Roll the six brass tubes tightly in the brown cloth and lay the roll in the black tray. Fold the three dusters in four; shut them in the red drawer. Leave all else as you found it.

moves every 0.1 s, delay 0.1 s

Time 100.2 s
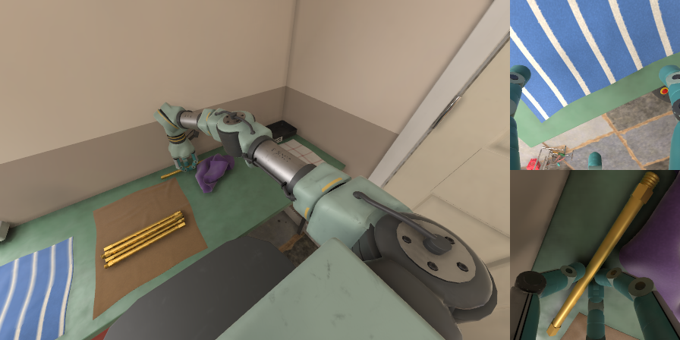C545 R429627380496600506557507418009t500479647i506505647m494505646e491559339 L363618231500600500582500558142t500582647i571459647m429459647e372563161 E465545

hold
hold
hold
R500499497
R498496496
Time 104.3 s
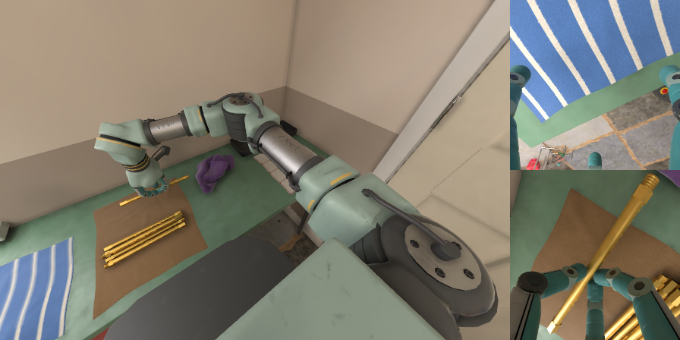C545 R418614339486597520555525420006t500481647i506504647m493504646e495549343 L363619233500600500582500557142t500582647i571459647m429459647e372563163 E465545

R503499454506499505500
R505501454507499505500
R508503454508500506500
R510504454508500506500
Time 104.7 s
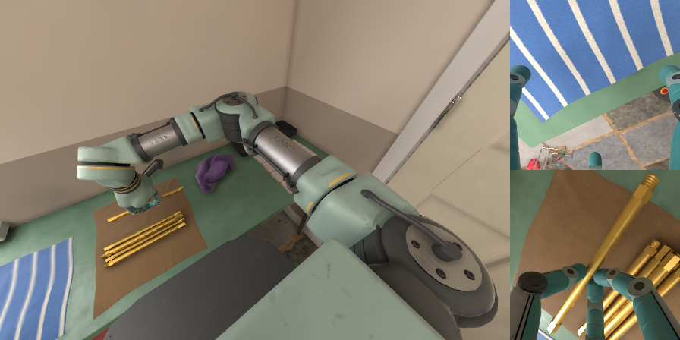C545 R418614325481595527554533423006t500481647i506504647m493504646e492548341 L363619233500600500582500557142t500582647i571459647m429459647e372563163 E465545

R511506455508500506500
R511508457508500506500
R511511461507500505500
R509514466507500505500e477498480
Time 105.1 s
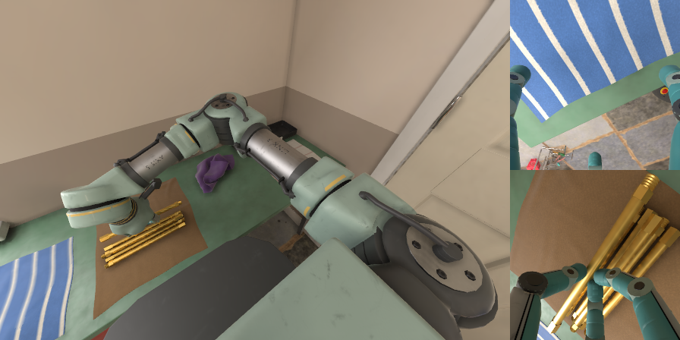C545 R420616311475590535552543426006t500481647i506504647m493504646e486548337 L363619233500600500582500557142t500582647i571459647m429459647e372563164 E465545

R506517477e482500484
R504518488e487500488
R502514496e493501493
Re496501496
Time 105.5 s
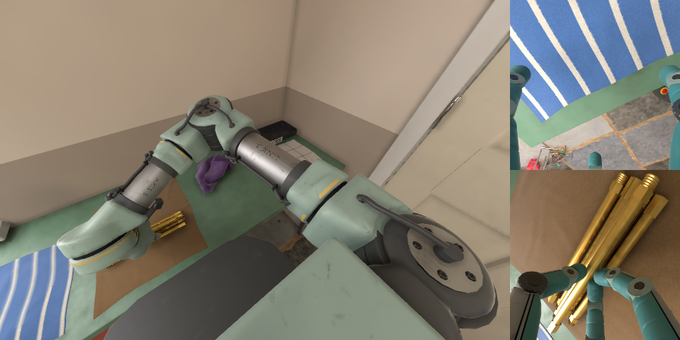C545 R422621303471587541550550429006t500481647i506504647m493504646e480547332 L363619233500600500582500557142t500582647i571459647m429459647e372563164 E465545

hold
hold
Ri494495496
hold
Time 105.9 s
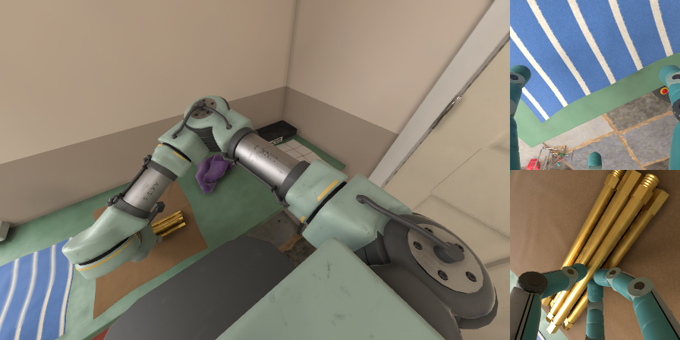C545 R422623303471587540550550429006t500481647i506504647m493504646e479547331 L363619233500600500582500557142t500582647i571459647m429459647e372563164 E465545

hold
R501498501
R500498502
hold
hold
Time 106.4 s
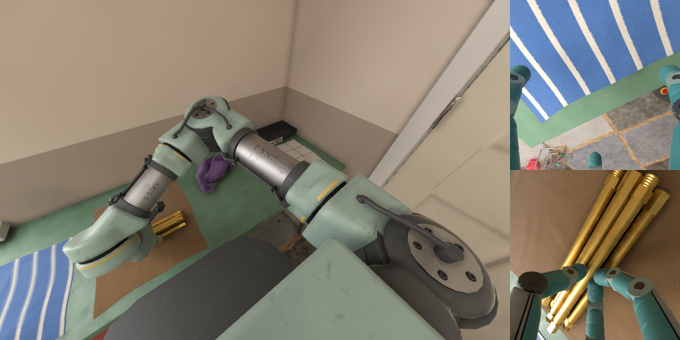C545 R422623303471587540550549429006t500481647i506504647m493504646e479547331 L363619233500600500582500557142t500582647i571459647m429459647e372563164 E465545

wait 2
Ri495496496m506496496
Rt500504498i501500498m500500498
Rt500501499i508503500m493503500
Ri510504501m491504501
